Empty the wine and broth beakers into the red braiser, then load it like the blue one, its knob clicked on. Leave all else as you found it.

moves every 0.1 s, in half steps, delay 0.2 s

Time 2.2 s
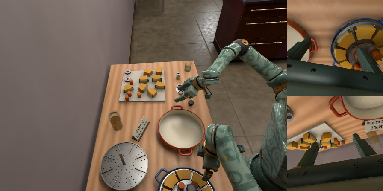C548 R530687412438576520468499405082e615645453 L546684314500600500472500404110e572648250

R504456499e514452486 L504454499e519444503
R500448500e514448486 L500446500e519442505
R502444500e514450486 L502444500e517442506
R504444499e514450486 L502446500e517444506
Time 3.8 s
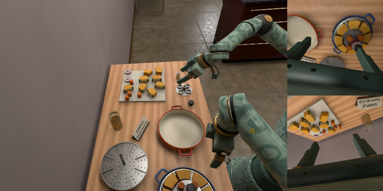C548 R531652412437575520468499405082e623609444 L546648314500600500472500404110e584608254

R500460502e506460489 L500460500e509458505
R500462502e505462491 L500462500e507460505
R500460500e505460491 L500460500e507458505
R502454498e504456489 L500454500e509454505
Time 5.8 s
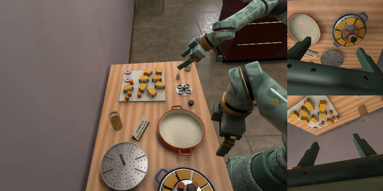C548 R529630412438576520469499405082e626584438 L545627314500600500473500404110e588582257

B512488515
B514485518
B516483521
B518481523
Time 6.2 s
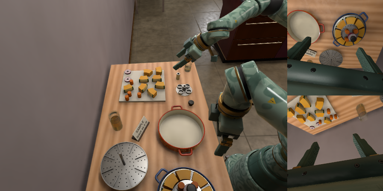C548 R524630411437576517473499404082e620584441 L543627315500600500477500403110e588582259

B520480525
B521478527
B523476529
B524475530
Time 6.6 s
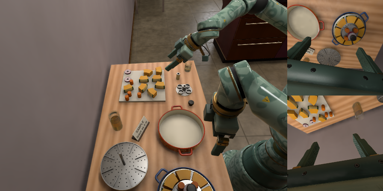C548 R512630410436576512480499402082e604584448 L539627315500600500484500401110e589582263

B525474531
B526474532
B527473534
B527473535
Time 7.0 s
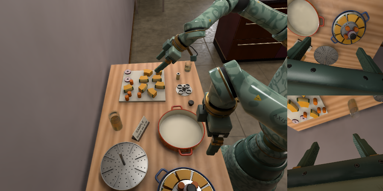C548 R499630408435576506489499401082e588584453 L535627316500600500493500400110e589582268

B527472535
R502498500 B527472534
B527472534
B527472534
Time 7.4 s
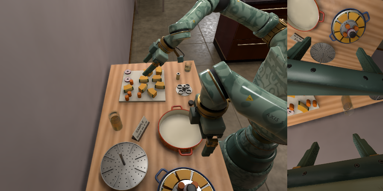C548 R487630403435576500498499400082e573584457 L530627315500600500502500400110e589582272

B526473533
B526474532
B525475531
B523476530
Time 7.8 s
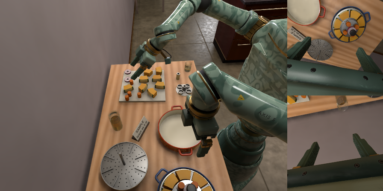C548 R473630398435576494508499400082e554584459 L525627314500600500512500401110e588582278

B522477528
B521479526
B519480524
B517482522
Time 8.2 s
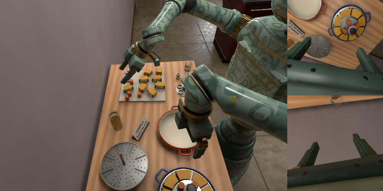C548 R462630392436576488517499401082e537584460 L521627313500600500521500402110e586582282

B515484520
B513487517
B511488514
B509490511
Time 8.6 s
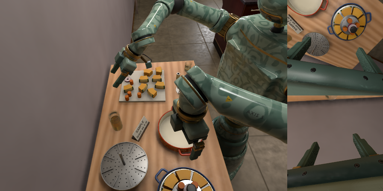C548 R454631387437576484523499403082e524584460 L518627312500600499527499404110e585582285

B507493508
B504496505
B502498503
hold
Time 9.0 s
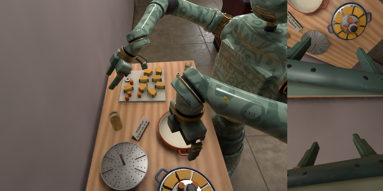C548 R450631385437576482526499403082e517584459 L517627312500600499530499405110e584582287

hold
hold
R500522500500504500500
R502548500500506500500
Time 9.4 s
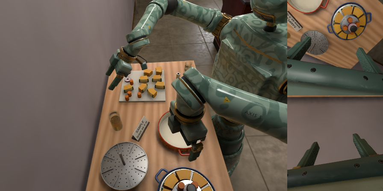C548 R450630384437576482526499403082e516584459 L517627311500600500530500405110e584582287

R502574498500510500500
R500588498500512500500
R502598498500514500500
R502598500500514502500
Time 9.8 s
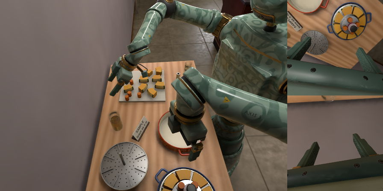C548 R450644384436576487519499402082e514590456 L517627311500600499530499405110e584582287

R502598500500514502500
R502598500500514500500
R502598500500514500500
R502594500500514500500
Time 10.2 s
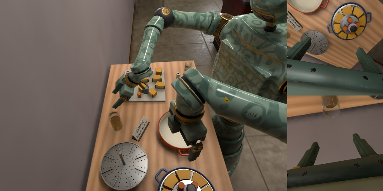C548 R450666383435576494509499400082e512600451 L517627311500600499530499405110e584582287

R502578500500510500500
R502556500500508500500
R502528500
hold
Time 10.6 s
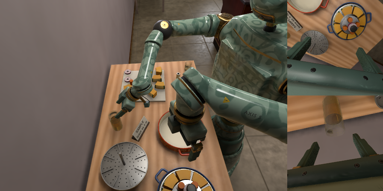C548 R450681383435576499501499400082e511609446 L517627311500600499530499405110e584582287

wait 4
R500498502
hold
hold
hold
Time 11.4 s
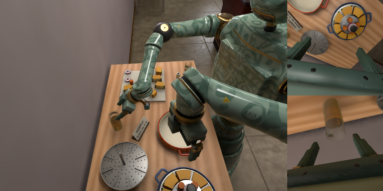C548 R450684383435576499500499400082e511611444 L517627311500600500530500405110e584582287

R488520498500500500493
R475540498
R469554497
R471554496
R475550498
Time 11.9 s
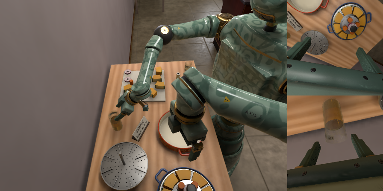C548 R447689383435576500500499400075e512618441 L517627311500600499530499405110e584582287

R482540499500500500493
R488528500
R492516499500500502493
hold
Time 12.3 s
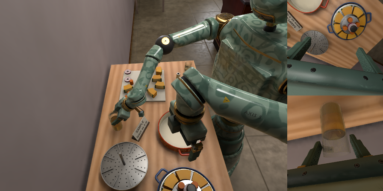C548 R442699383436577500500500400068e514627437 L517627311500600499530499405110e584582287

R500500500498500500493
hold
R502500500500500500493
R502500500
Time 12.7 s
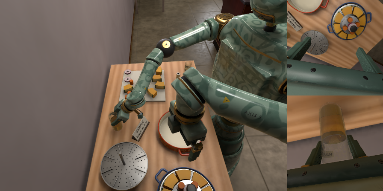C548 R441701383435576500500499400057e514628436 L517627311500600500530500405110e584582287

R502496500500500500490
R500476500
R500450502
R512430500499502496500
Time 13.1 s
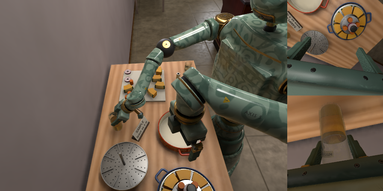C548 R441701382435576500500500400057e514628436 L517627311500600500530500405110e584582287

R530426500501506490500
R560432493500508486500
R584446492500508486500
R604464491500508484500
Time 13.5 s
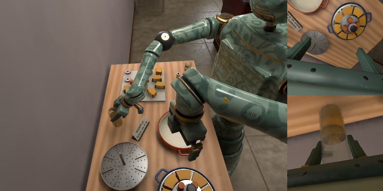C548 R445687382439579501497499400057e512614440 L517627311500600500530500405110e584582287

R614476489499510482500e501462510
R620484488497510482500
R622490488497510482500
R624496488497510482500
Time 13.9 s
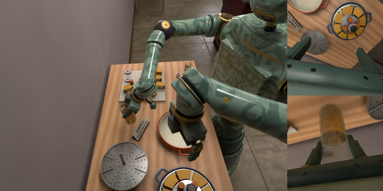C548 R464681380447585504492499400057e512607443 L517627311500600500530500405110e584582287

R624498488497510482500
R622502488499508482500
R621502486497508482500
R621504486497510482500
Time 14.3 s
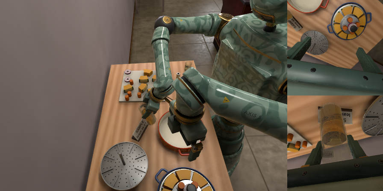C548 R492680377460591505485499401057e513602441 L517627311500600500530500405110e584582287

R624506488497510482500
R618508489498508484500e504522475
R609508488496508484500e504526475
R589510489496508486500
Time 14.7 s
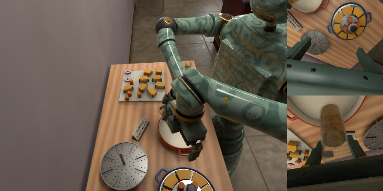C548 R517681374471596505478499402057e514604436 L517627311500600500530500405110e584582287

R566512492499506490500
R536508497499502494500
hold
hold
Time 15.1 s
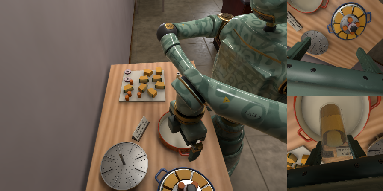C548 R532683372479598505474499403057e515607432 L517627311500600500530500405110e584582287

hold
hold
R506506499496500484500
R510516499491500469500
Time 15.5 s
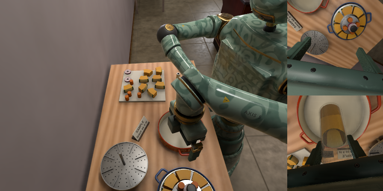C548 R533684372480598504474499403057e515607432 L517627311500600499530499405110e584582287

R508528501490500463500
R508536501490500463500
R508542501490500463500
R508542499491500465500
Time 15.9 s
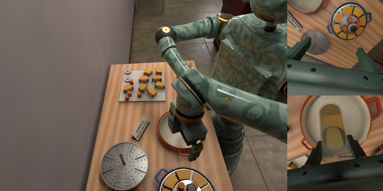C548 R535687372497600500474499403057e513614438 L517627311500600500530500405110e584582287

R506538501491502467500
R506532501491502467500
R504524499492500471500
R502516500493500477500
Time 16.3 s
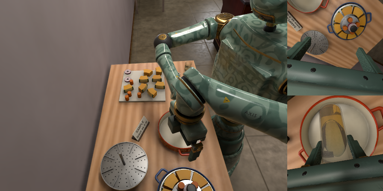C548 R536696372523597493473500404057e512627445 L517627311500600500530500405110e584582287

R502512500493500479500
R502510502495500479500
R502510502495500479500
R502508502495500479500
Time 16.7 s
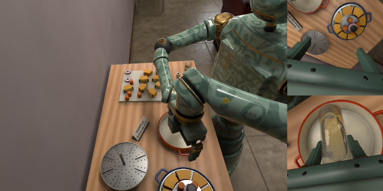C548 R536701371540591488473499404057e513635449 L517627311500600500530500405110e584582287

R502508500495500479500
R500508500493500481500
R500508502493500479500
R500506502495500479500
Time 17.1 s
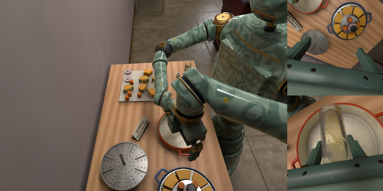C548 R536703372554583485473499404057e514640450 L517627311500600500530500405110e584582287

R500506500495500479500
R500506500495500479500
R498506502495500479500
R498502502495500479500
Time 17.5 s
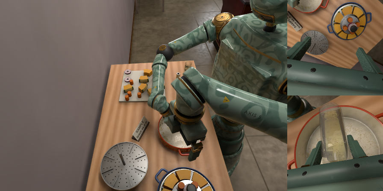C548 R536705372566573481473499404057e516645450 L517627311500600499530499405110e584582287

R498500500492500475500
R496498501492500471500
R494496503491500467500
R494494503491500467500
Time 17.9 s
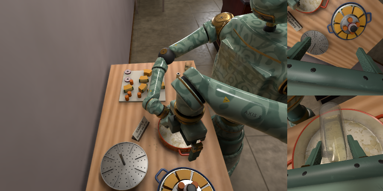C548 R536706372577560478473499404057e518649448 L517627311500600499530499405110e584582287

R496496501495502479500
hold
R502498500500500498500
R502498502
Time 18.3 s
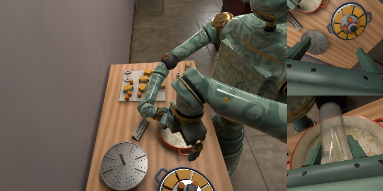C548 R534705372588541475473499404057e521653442 L517627311500600499530499405110e584582287

hold
hold
hold
hold
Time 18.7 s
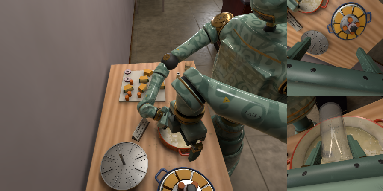C548 R534705372588540475473499404057e521653442 L517627311500600500530500405110e584582287

hold
hold
R504502499504500514500
R506504499508498527500
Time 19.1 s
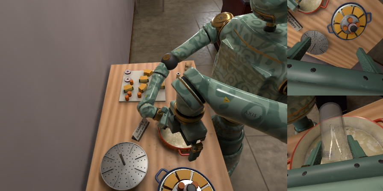C548 R534705372588540475473499404057e521653442 L517627311500600500530500405110e584582287

R508502499509498531500
R506500499507500531500
R506496499507502531500
R504492499507500531500
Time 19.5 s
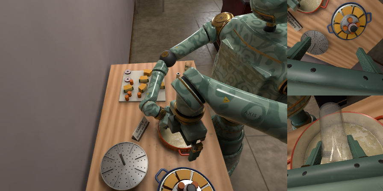C548 R536706372579557478474500404057e518649447 L517627311500600500530500405110e584582287

R504490499509500531500
R502486500509500531500
R502484500509500531500
R500480500508500529500
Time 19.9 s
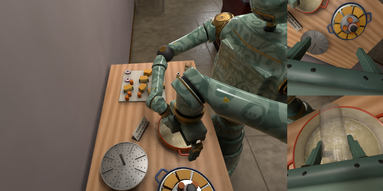C548 R536705371566573481473499404057e516645450 L517627311500600500530500405110e584582287

R496466503507498521500
R486454504504498516500
R456452506505496519500
R423456510506494527500
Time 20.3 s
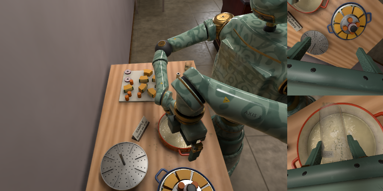C548 R536701372549586486473500404057e513637450 L517627311500600500530500405110e584582287

R401462513507492533500
R389466515509492535500
R385466513510492537500
R383466513508492537500
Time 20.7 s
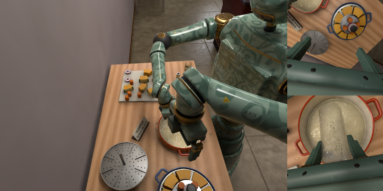C548 R522692373533594491477499403057e511625449 L517627311500600499530499405110e584582287

R385468515506492538500
R383470515506492540500
R383472513506492540500
R383472513506492540500
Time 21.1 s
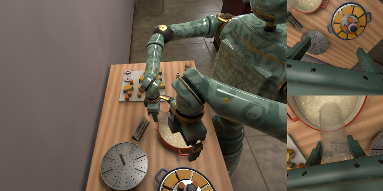C548 R498685377507600498483499401057e511614446 L517627311500600499530499405110e584582287

R380476512504492540500
R381482514504492540500
R381494514502490540500
R384508511502490540500
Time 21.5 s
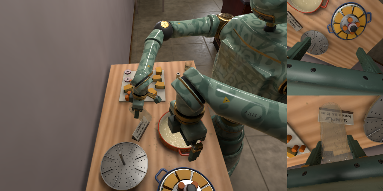C548 R470679380476597502489499401057e512609443 L517627311500600499530499405110e584582287

R398534509502492538500
R414560509502492538500
R444578506501492536500
R472582502500492530500
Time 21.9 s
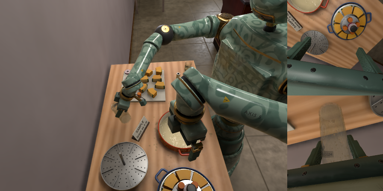C548 R449682382453588502495499400057e512614440 L517627311500600499530499405110e584582287

R492568499499494518500
R500550500
R502526502500500502500
hold
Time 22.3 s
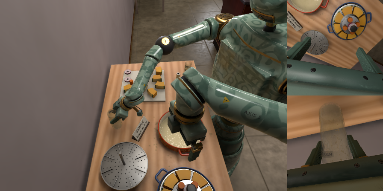C548 R441697382436577500499499400057e514625437 L517627311500600499530499405110e584582287

R502500500
hold
hold
hold
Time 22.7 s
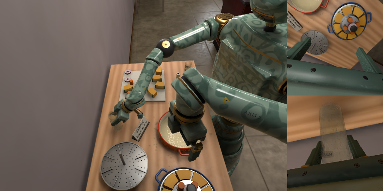C548 R441701383435576500499499400057e514628437 L517627311500600500530500405110e584582287

R502500502
R502504502
R502506502
R502498500
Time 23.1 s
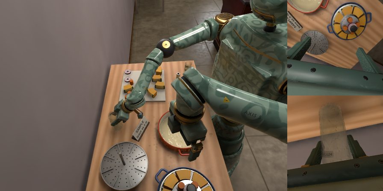C548 R441701383435576500500500400057e514628436 L517627311500600500530500405110e584582287

hold
hold
hold
hold
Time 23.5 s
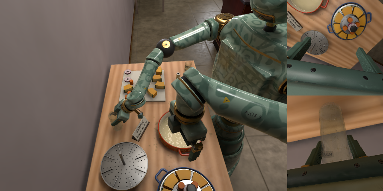C548 R441701382435576500500500400057e514628437 L517627311500600500530500405110e584582287

hold
hold
hold
hold
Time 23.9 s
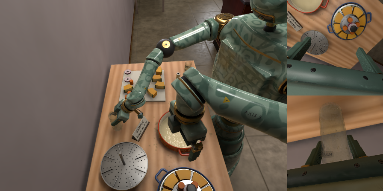C548 R441701383435576500499499400057e514628437 L517627311500600500530500405110e584582287

hold
hold
hold
hold
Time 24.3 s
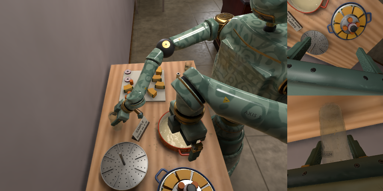C548 R441701383435576500499499400057e514628437 L517627311500600500530500405110e584582287

hold
hold
hold
hold
